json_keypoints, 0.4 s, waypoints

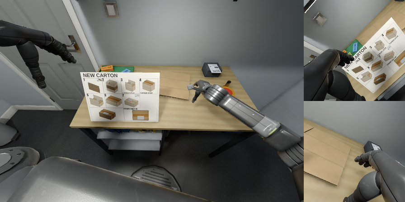R 583 -123 131, 26 16 -95, 97 -5 26, 96, tips 15 -12 123, 21 106 124, 4 106 125, -13 107 122, -28 104 102. L 266 348 439, 0 -1 -100, -100 0 0, 96, tips 15 12 123, 21 -106 124, 4 -106 125, -13 -107 122, -28 -104 102. Base. Head 14 52. Camera 64 19 644, 60 15 -79, 24 -97 0
{"right": {"points": [551.3, -142.8, 245.1, 526.6, -120.4, 116.1, 638.6, -126.2, 145.8], "thumb": [15.0, -12.1, 123.1], "index": [21.1, 105.7, 124.2], "middle": [4.0, 106.4, 125.3], "ring": [-12.5, 106.8, 121.6], "little": [-28.2, 104.4, 102.2]}, "left": {"points": [265.8, 349.1, 559.3, 208.0, 347.8, 439.2, 324.0, 348.0, 439.4], "thumb": [15.0, 12.0, 123.1], "index": [21.1, -105.6, 124.2], "middle": [4.0, -106.2, 125.3], "ring": [-12.6, -106.9, 121.5], "little": [-28.2, -104.4, 102.2]}, "base": [0.0, 0.0, 0.000], "head": [0.239, 0.902]}

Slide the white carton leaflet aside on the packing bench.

{"right": {"points": [551.8, -142.5, 244.7, 527.1, -120.0, 115.7, 639.1, -125.9, 145.4], "thumb": [14.9, -12.0, 123.1], "index": [21.1, 105.6, 124.2], "middle": [3.9, 106.3, 125.3], "ring": [-12.6, 106.7, 121.6], "little": [-28.2, 104.3, 102.2]}, "left": {"points": [405.1, 364.3, 495.9, 342.5, 314.7, 389.2, 457.0, 329.6, 378.1]}, "base": [0.0, 0.1, 0.000]}
